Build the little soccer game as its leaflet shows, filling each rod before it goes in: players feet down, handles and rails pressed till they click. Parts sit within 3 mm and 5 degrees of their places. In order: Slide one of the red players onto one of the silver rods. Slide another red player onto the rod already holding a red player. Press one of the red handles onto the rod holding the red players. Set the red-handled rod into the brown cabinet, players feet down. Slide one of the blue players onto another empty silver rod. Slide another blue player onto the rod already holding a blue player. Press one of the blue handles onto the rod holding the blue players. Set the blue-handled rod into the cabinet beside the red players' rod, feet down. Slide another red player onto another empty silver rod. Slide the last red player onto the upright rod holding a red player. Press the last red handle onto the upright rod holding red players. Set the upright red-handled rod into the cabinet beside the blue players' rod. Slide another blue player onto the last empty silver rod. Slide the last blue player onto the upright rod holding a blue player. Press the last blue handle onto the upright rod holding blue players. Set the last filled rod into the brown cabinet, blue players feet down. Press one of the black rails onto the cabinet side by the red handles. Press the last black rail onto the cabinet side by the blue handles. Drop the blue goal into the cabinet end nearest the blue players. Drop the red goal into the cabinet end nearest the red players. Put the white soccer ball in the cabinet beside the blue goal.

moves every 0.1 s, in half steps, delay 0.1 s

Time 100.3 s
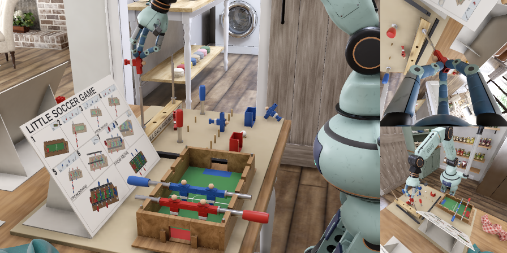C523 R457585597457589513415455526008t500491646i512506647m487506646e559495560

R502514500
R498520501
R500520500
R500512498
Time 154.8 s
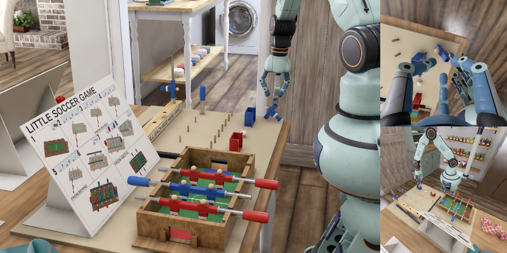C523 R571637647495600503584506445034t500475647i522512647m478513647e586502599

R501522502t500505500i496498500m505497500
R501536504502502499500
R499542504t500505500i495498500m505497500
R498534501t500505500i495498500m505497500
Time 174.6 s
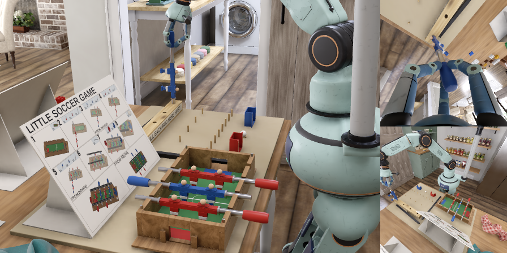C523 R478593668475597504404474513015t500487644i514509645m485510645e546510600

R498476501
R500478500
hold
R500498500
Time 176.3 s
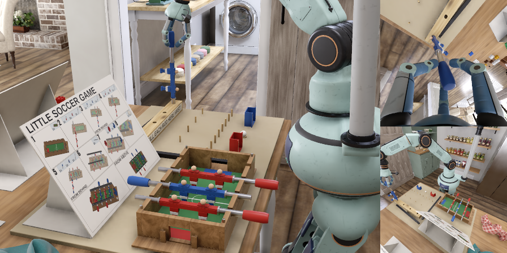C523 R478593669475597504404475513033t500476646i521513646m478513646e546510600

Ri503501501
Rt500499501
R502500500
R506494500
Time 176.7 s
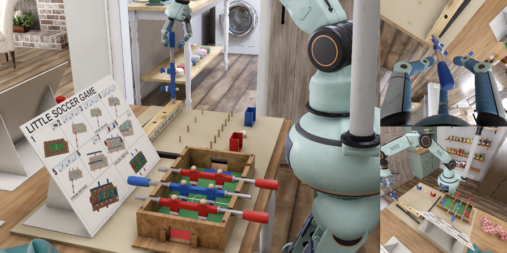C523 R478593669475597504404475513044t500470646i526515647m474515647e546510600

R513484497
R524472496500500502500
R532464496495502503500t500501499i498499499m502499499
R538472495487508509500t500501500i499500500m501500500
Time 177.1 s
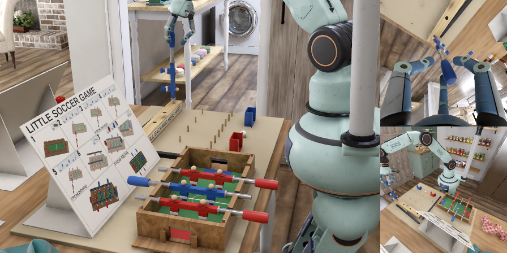C523 R482588668474597503404474514044t500470647i526515647m474515647e548507599

R536486497480514515500
R531504500471520524500
R527522499464526530500
R521532499461528531500
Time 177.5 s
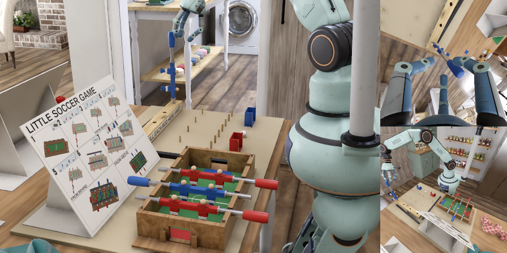C523 R489586667461591491411465530042t500471647i525515647m475515647e555504600

R516534500461528531500
R515536500463528532500
R513538499463528532500
R511540499463530532500
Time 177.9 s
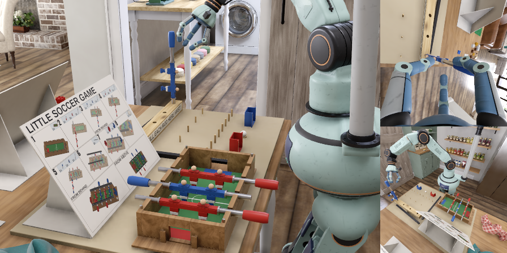C523 R492594666437575477430459559042t500471647i525515647m475515647e560507607

R508540500465532532500
R507540498465534530500
R505538497466534529500
R503540497466536529500
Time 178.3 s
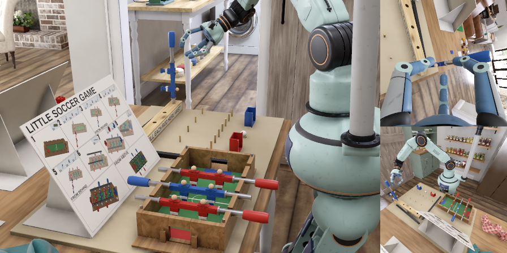C523 R493601666417552478456465583042t500471647i525515647m475515647e564513614

R502542499468538529500
R500542498471540526500
R499542498473542524500
R495542495476542521500
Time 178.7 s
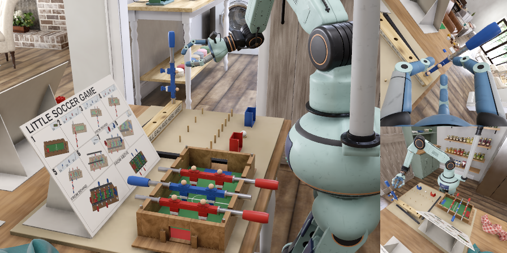C523 R492611666404528497492483598042t500471647i525515647m475515647e564521620

R493542496479542517500
R492538500482540514500
R492536500487534511500
R492526500492526506500
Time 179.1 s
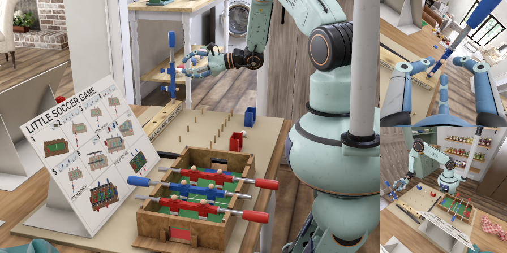C523 R491618667404519519519497598042t500471647i525515647m475515647e560525621

R494516500497518503500
R496506501500508502500
R498502500
hold
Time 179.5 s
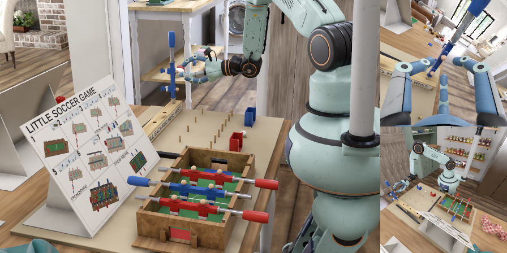C523 R490621667406517529529500596042t500471647i525515647m475515647e556528621

hold
R493500502
R486502505
R475504508
R468506511500498502500t500505500i495497500m504497500
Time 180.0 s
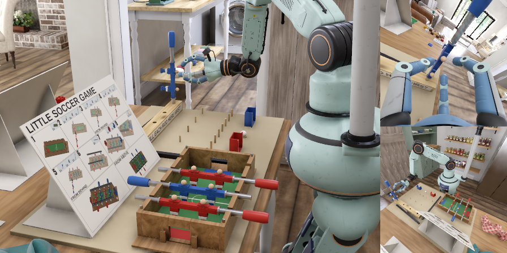C523 R488621668406517529529500596042t500471647i525515647m475515647e554529621

R466506512
R468504511t500505500i495497500m504497500
R478502507t500505500i495497500m505497500
R487502503t500505500i495497500
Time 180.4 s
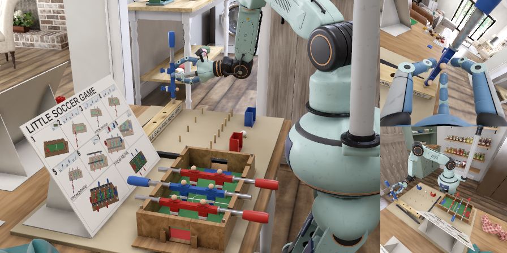C523 R481622670405516528528500596033t500476647i521512647m479512647e552531621

R494502500t500505500i495497500m505497500
Rt500505500i495497500m505497500
Rt500505500i495497500m505497500
Rt500500499i499499500m505497500
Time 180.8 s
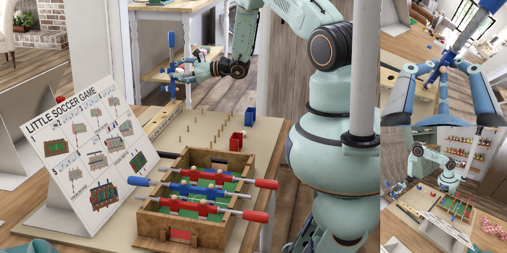C523 R479622670405516528528500596021t500482647i515509648m484510647e551532621

Rt500499499i499499499m506496499
Rm506496499
Rm506496499
Rm506496499
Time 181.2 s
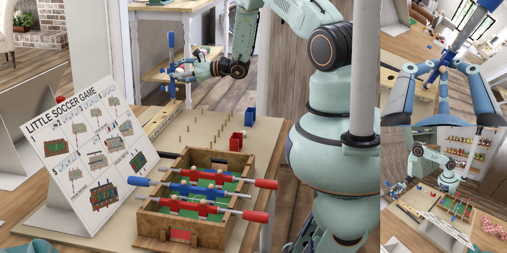C523 R479622670405516528528500596018t500480647i514508647m488508647e551532621

Rt500501500m506496499
Rm506495499
Rt500504498i495497498m506495496
Rt500513494i485491491m516490488
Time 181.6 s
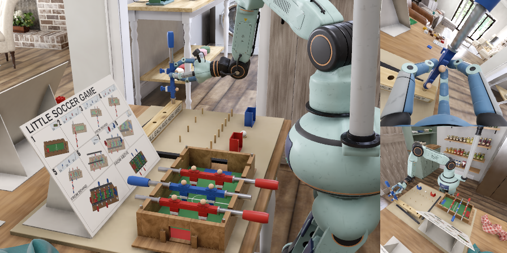C523 R479622670405516528528500596015t500479647i513508647m492506648e551532621

Rt500521489i477486484m523485480
Rt500522488i479487484m523484480
Rm521484482
R500498500t500521489
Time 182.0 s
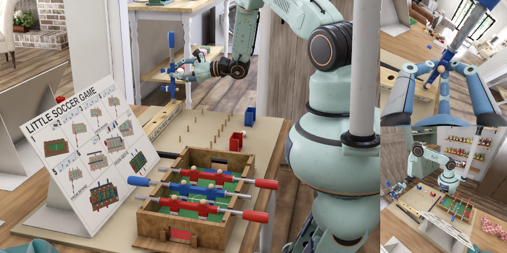C523 R479622670405516528528500596007t500481646i507505643m496505645e551532621

R500490500m520484483
R500480500
R500464500
R500448500
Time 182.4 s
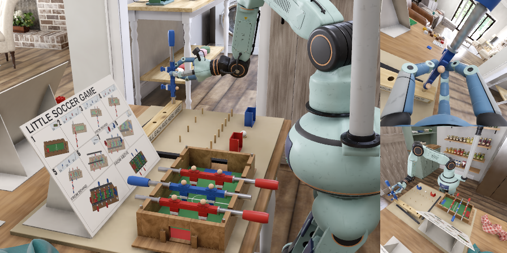C523 R479620670405516528528500596007t500481646i507505643m496505645e551530620

R501442494498500500500
R503442486494496499500
R505450464483492496500
R509458440469488492500
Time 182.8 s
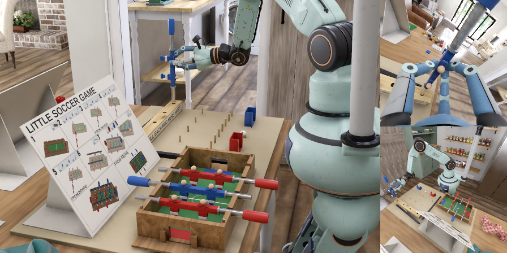C523 R480609669405517527527502596007t500481646i507505643m496505645e554520615

R512472420460486488500
R515484409455484482500
R516494405455484480500
R516500403456484477500
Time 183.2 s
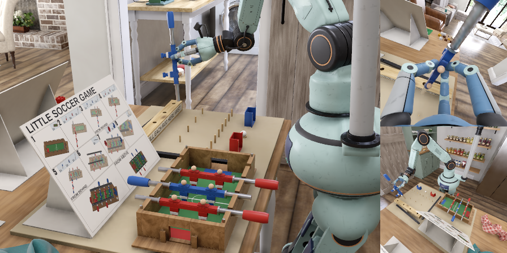C523 R482603652406531511520526595007t500481646i507505643m496505645e557507606

R515504401457486473500m519483484
R514508403460486469500
R516512403465488468500
R516514403468488465500
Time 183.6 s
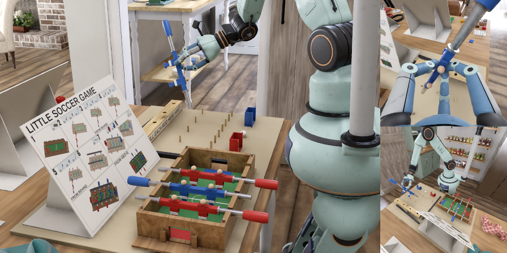C523 R486604628415551487519552583007t500481646i507505643m496505645e559497594

R514516404472488464500
R514518404476488463500
R514520404481488462500
R514522404484488459500
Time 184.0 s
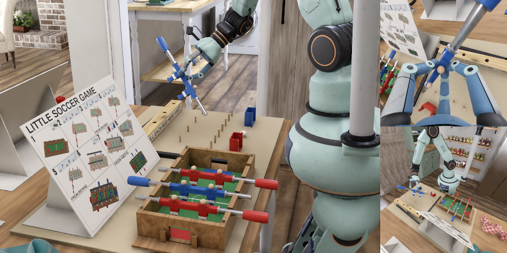C523 R490608609430566472527560575007t500481646i507505643m496505645e558493587

R516524405488488458500
R516524405493488461500
R514526404497486462500
R514528404502486461500t500522488m518482483
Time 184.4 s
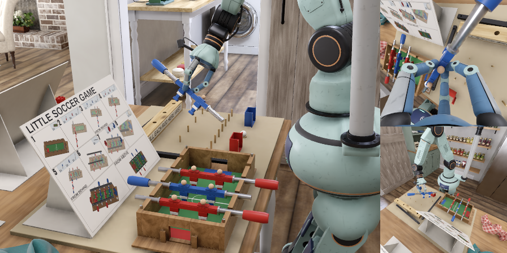C523 R494613589455580461538557573007t500481646i507505643m496505645e555491578

R513530406505484464500
R515532407508484467500
R515534407512482470500
R515534409515482473500
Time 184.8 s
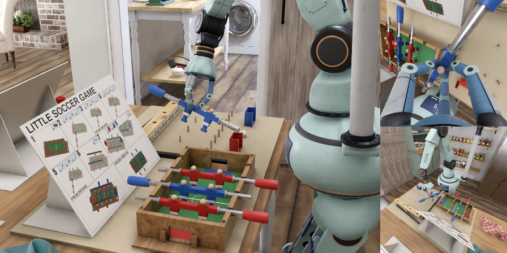C523 R498622565486591462543540581007t500481646i507505643m496505645e547491566

R515536409518482478500m517482484
R517540409519480480500
R517542416518482484500
R515540425518484488500
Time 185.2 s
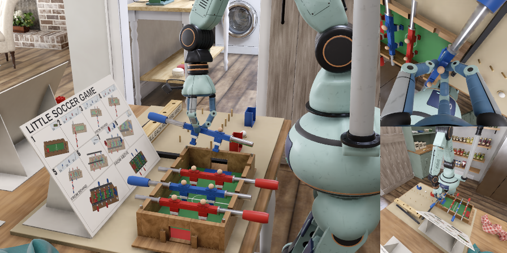C523 R502630548504596473537523590007t500481646i507505643m496505645e541493557

R512532443513488491500
R507520465507492496500
R504510484504496499500
hold
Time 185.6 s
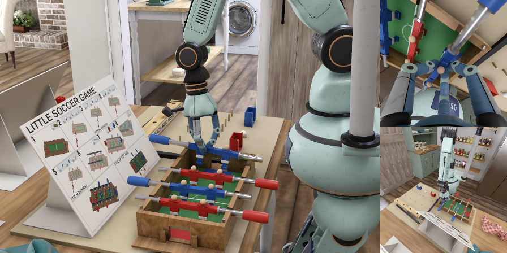C523 R505637535513598484529511595007t500481646i507505643m496505645e534497547

Ri481487485m516482485
hold
hold
hold
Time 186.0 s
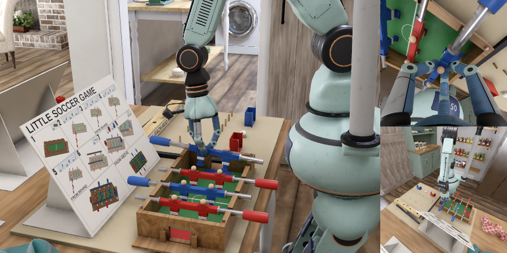C523 R505637535513598485529510595006t500481646i507505643m496505645e534497547

R498506500500502494500
R498514500501504488500
R496524499504504484500
R496530499504502484500
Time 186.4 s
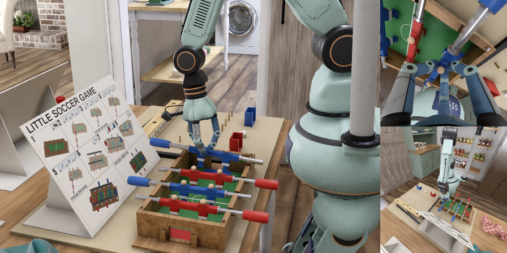C523 R505639535517597485531509595006t500481646i507505643m496505645e532499547

R498526500502502490500
R500518500
R500510498
R499508496i481486484m515482486
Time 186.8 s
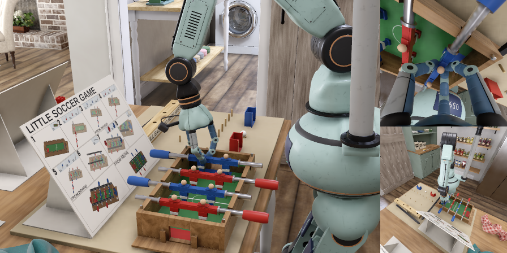C523 R504644535524596487533505594006t500481646i507505643m496505645e526505546

R499508498
R499506498
hold
hold
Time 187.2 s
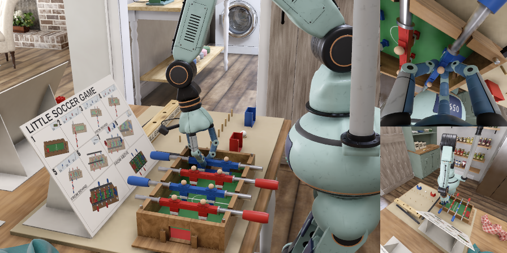C523 R505646534524596487533505594006t500481646i507505643m496505646e524506545

hold
R499502498502500499500
R497502497507500498500
hold
